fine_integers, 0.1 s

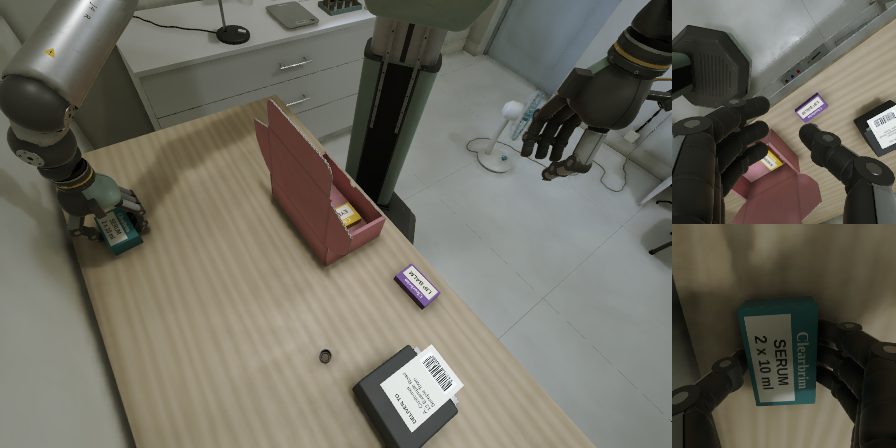R 621 -508 26, -1 0 -100, -79 61 1, 51, tips 0 -36 145, 23 33 147, 0 32 146, -23 32 147. L 481 228 314, 0 -1 -100, 100 10 0, 26, tips 0 22 144, 23 -21 146, 0 -21 147, -23 -21 147. Base. Camera 898 -36 625, -57 -4 -82, -22 97 10
62091,-50792,2594,13848,-28070,-40,5117,0,-3642,14483,2303,3268,14651,0,3245,14649,-2303,3224,14655,48141,22797,31381,21086,23224,-42,2578,0,2250,14444,2303,-2099,14650,0,-2099,14650,-2303,-2082,14661,0,0,0

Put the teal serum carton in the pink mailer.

62085,-50777,3050,13854,-28070,-42,3652,0,-2169,14194,2303,2619,14512,0,2593,14507,-2303,2564,14507,48139,22807,31378,21081,23218,-56,2634,0,2293,14456,2303,-2063,14658,0,-2063,14658,-2303,-2141,14681,6,-12,2
